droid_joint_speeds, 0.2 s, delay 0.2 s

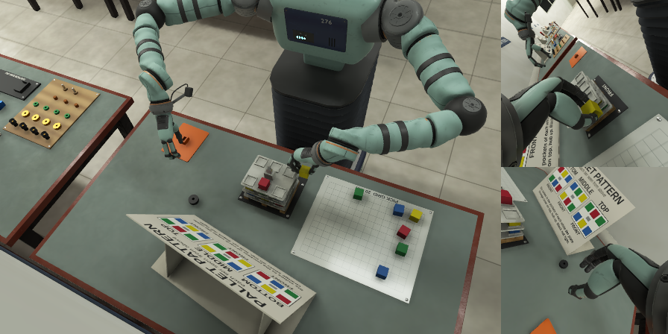R joints 66 76 -54 105 94 -60 46, 560 -248 149, -5 14 -99, 94 33 0, 38, tips 12 13 105, 18 64 105, 3 64 105. L joints 71 60 -60 105 122 -70 -17, 475 111 120, 0 1 -100, -2 100 1, 20, tips 13 -22 104, 18 -54 105, 3 -55 105. Torso joints 206. Base. Camera 1018 314 1008, -46 -32 -83, -44 89 -11

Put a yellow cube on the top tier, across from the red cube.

[0.00, 0.00, 0.00, 0.01, 0.00, 0.00, 0.01, 0.52, 0.000, 0.000, 0.000, 0.000, 0.000, 0.000, 0.000, 0.000, 0.000, 0.13, -0.44, -0.11, -0.21, -0.20, 0.05, 0.15, 0.94, 0.000, 0.000, 0.000, 0.000, 0.000, 0.000, 0.000, 0.000, 0.000, 0.000, 0.000, 0.000, 0.00]
